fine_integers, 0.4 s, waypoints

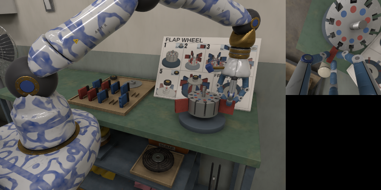R 447 -433 100, -6 4 -100, 100 3 -6, 20, tips 0 -19 146, 14 9 145, -15 10 146. Base. Camera -208 -443 411, 80 42 -43, 45 -89 -5
44650,-43257,10033,-21442,-22012,263,1969,0,-1893,14618,1441,881,14515,-1485,967,14565,0,0,0

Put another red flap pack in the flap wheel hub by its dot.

44473,-40188,15820,-22340,-21285,50,3245,0,-2393,14618,2141,1181,14615,-2057,1204,14683,12,3,0
